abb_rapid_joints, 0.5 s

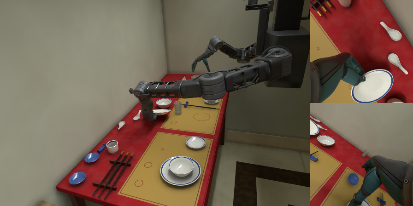R joints 36 52 -30 133 43 -97 50, 469 -222 937, 0 0 -100, 100 0 0, 96, tips 15 -12 123, 21 106 124, 4 106 125, -13 107 122. L joints 84 45 -93 56 111 -78 98, 652 313 849, 1 -84 -54, 1 -54 84, 0, tips 16 -42 124, 21 -55 125, 5 -56 124, -12 -51 120. Torso joints 252. Base. Camera 171 1278 1435, 38 -81 -44, -92 -38 -11
T_ROB_R: MoveAbsJ [35.9,51.9,-29.7,133.3,42.7,-97.3,50.2], vmax, fine, tool0;
T_ROB_R: g_MoveTo 96.0;
T_ROB_R: Set_thumb [15.0,-12.0,123.1];
T_ROB_R: Set_index [21.1,105.6,124.2];
T_ROB_R: Set_middle [4.0,106.3,125.3];
T_ROB_R: Set_ring [-12.5,106.7,121.6];
T_ROB_L: MoveAbsJ [83.6,45.1,-93.0,56.0,111.1,-77.6,97.9], vmax, fine, tool0;
T_ROB_L: g_MoveTo 0.0;
T_ROB_L: Set_thumb [16.0,-42.4,123.7];
T_ROB_L: Set_index [20.6,-55.3,125.0];
T_ROB_L: Set_middle [4.6,-55.7,123.6];
T_ROB_L: Set_ring [-11.5,-50.7,120.0];
Set_torso [252.5];
Set_base [0.0,0.0,0.0];

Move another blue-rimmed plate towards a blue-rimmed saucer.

T_ROB_R: MoveAbsJ [36.0,51.8,-29.7,133.2,42.8,-97.4,50.2], vmax, fine, tool0;
T_ROB_R: Set_thumb [14.9,-12.0,123.1];
T_ROB_L: MoveAbsJ [87.9,55.2,-90.1,75.5,112.2,-83.2,100.7], vmax, fine, tool0;
T_ROB_L: Set_thumb [20.3,-75.8,104.5];
T_ROB_L: Set_index [19.6,-36.3,116.0];
T_ROB_L: Set_middle [4.6,-50.6,121.5];
T_ROB_L: Set_ring [-12.5,-50.7,120.0];
